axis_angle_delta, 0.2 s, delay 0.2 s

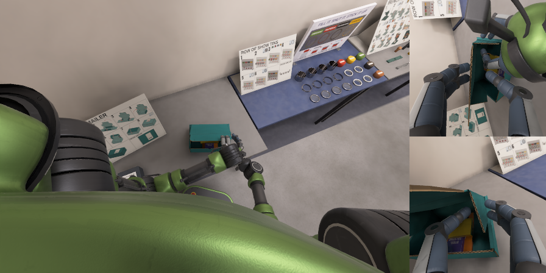R 473 -35 139, 88 34 -33, 28 -93 -22, 26, tips 0 -21 146, 12 21 147, -12 24 146. L 400 -9 219, 74 19 -65, -63 -16 -76, 27, tips 0 23 145, 12 -21 146, -12 -21 146. Base. Camera 88 14 1015, 37 9 -92, 24 -97 0

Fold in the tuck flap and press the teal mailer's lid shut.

right position: -0.7 -0.2 0.2; rotation: -0.70 -0.09 0.71 0.7; gripper: 2.7; thumb: 0.0 -0.1 0.0; index: 0.0 0.1 0.0; middle: 0.0 -0.3 0.0
left position: 0.0 0.0 0.0; gripper: 2.7; thumb: 0.0 0.0 0.0; index: 0.0 0.2 0.0; middle: 0.0 0.0 0.0
base: 0.0 0.0 0.0
